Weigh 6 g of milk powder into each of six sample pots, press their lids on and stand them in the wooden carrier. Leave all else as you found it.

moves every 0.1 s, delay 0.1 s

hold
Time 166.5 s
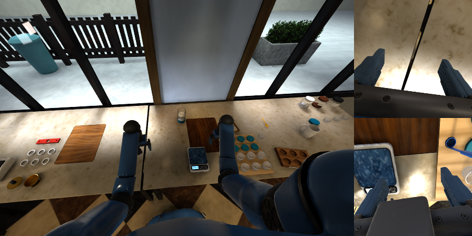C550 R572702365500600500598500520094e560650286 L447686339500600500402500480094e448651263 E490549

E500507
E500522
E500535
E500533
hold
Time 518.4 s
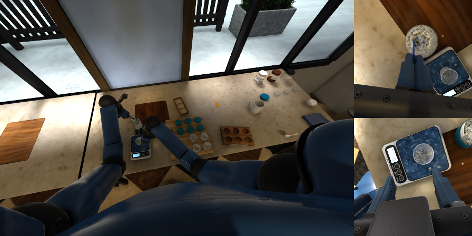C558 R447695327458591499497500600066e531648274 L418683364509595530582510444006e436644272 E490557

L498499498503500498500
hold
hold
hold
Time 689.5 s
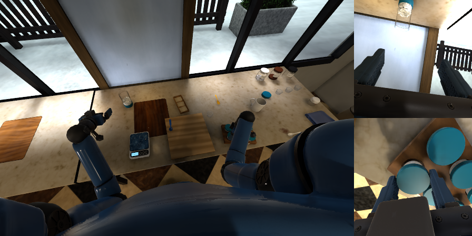C558 R598710345500600500555500583056e564652272 L396648349483553583402500480094e443654240 E490557

R500508500
R500505500
hold
hold
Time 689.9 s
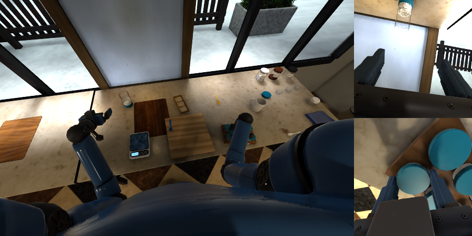C558 R598714345500600500555500583056e564652272 L396648349483553583402500480094e443654240 E490557

R500501500500500500512
hold
hold
hold
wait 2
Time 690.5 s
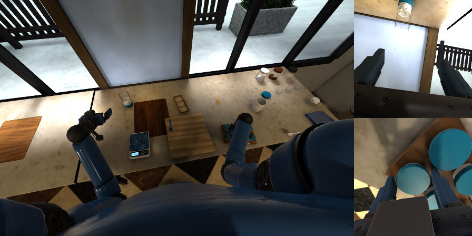C558 R598714345500600500555500583068e564652272 L396648349483553583402500480094e443654240 E490557

R500495500
R500488500
R501479499500501500526
R502470499
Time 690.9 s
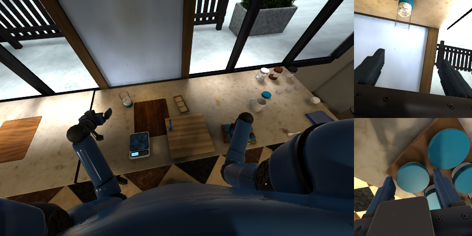C558 R598712345500600500555500583068e564652272 L396648349483553583402500480094e443654240 E490557

R505468497501504502500
R509472495504510504500
R511475494505515505500
R512476493505516505500
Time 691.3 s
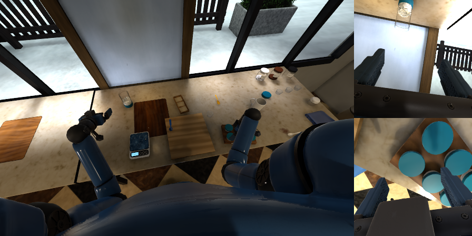C558 R600699343497600503562499579094e565652271 L396648349483553583402500480094e443654240 E490557

R514476493505515505500
R514477493505515505500
R512479494505514505500
R509482495504511504500
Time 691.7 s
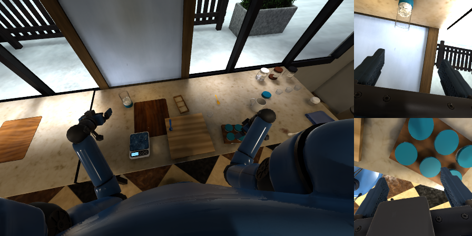C558 R606688341491599513579499562094e567652270 L396648349483553583402500480094e443654240 E490557

R506488497502507502500
R503495499
hold
R500500500500500500500
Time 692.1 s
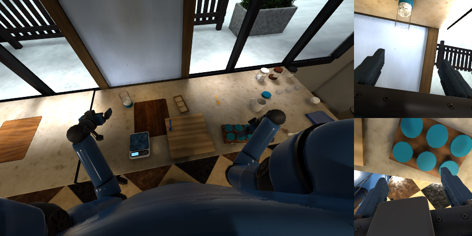C558 R609683339489598518585500552094e568652270 L396648349483553583402500480094e443654240 E490557

hold
hold
hold
hold
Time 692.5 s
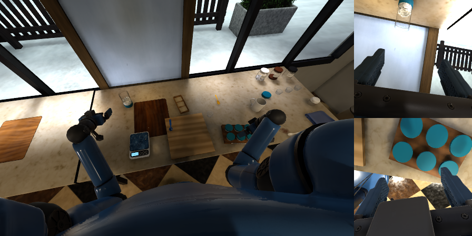C558 R609683339489598518585500552094e569652270 L396648349483553583402500480094e443654240 E490557

hold
hold
hold
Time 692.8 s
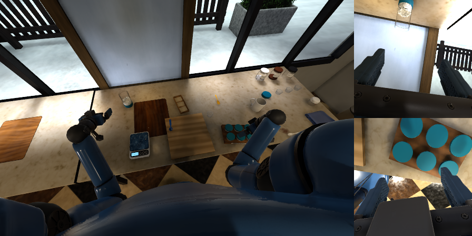C558 R609683339489598518585500552094e568652270 L396648349483553583402500480094e443654240 E490557

R500500500
done
